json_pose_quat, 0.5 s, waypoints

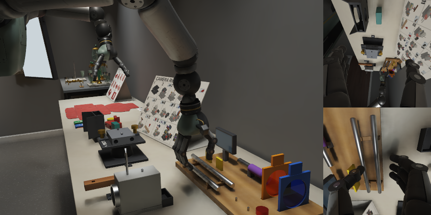R 578 -251 67, 12 0 -99, -99 0 -12, 56, tips 0 -38 145, 23 36 147, 0 36 147, -23 36 147. L 452 354 278, -1 -48 -88, 100 0 -1, 126, tips 0 76 145, 23 -74 147, 0 -74 147, -23 -74 147. Base. Camera 207 -990 406, 33 92 -21, 94 -35 -5
{"right": {"position": [0.578, -0.251, 0.067], "rotation": [0.041, -0.704, 0.707, -0.044], "gripper": 0.056, "thumb": [0.000, -0.038, 0.145], "index": [0.023, 0.036, 0.147], "middle": [0.000, 0.036, 0.147], "ring": [-0.023, 0.036, 0.147]}, "left": {"position": [0.452, 0.354, 0.278], "rotation": [0.172, 0.685, 0.686, -0.176], "gripper": 0.126, "thumb": [0.000, 0.076, 0.145], "index": [0.023, -0.074, 0.147], "middle": [0.000, -0.074, 0.147], "ring": [-0.023, -0.074, 0.147]}, "base": [0.000, 0.000, 0.000]}

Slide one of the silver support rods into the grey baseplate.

{"right": {"position": [0.581, -0.248, 0.044], "rotation": [0.044, -0.704, 0.707, -0.046], "gripper": 0.044, "thumb": [0.000, -0.031, 0.145], "index": [0.023, 0.029, 0.147], "middle": [0.000, 0.029, 0.147], "ring": [-0.023, 0.029, 0.147]}, "left": {"rotation": [0.171, 0.685, 0.686, -0.176]}}
